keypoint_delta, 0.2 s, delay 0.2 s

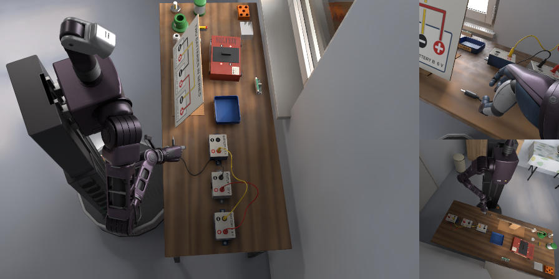R -49 1466 553, 1 88 47, 100 -5 8, 14, tips 14 21 91, 14 58 91, 6 36 62, -8 34 55, -18 33 50. Base. Camera 1503, 6 92 38, 100 -7 0

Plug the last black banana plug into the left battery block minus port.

R500516515495499499504499500t500500500i499501500m500500500r500500500l501500499 B500500500
